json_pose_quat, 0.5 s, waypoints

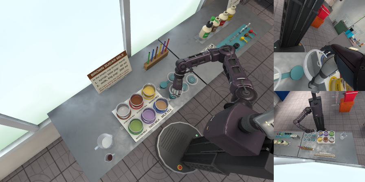R 360 -173 161, 0 0 -100, -51 86 0, 81, tips 8 -14 101, 21 92 101, 2 93 101, -13 88 101, -24 96 80. Base. Camera 362 353 1186, 20 -32 -93, -82 -57 2
{"arm": {"position": [0.360, -0.173, 0.161], "rotation": [0.002, -0.266, 0.964, 0.001], "gripper": 0.081, "thumb": [0.008, -0.014, 0.101], "index": [0.021, 0.092, 0.101], "middle": [0.002, 0.093, 0.101], "ring": [-0.013, 0.088, 0.101], "little": [-0.024, 0.096, 0.080]}, "base": [0.000, 0.000, 0.000]}

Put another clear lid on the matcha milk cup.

{"arm": {"position": [0.387, -0.060, 0.194], "rotation": [0.000, -0.121, 0.993, 0.001], "gripper": 0.079, "thumb": [0.008, -0.004, 0.104], "index": [0.021, 0.089, 0.103], "middle": [0.002, 0.089, 0.102], "ring": [-0.013, 0.085, 0.101]}}
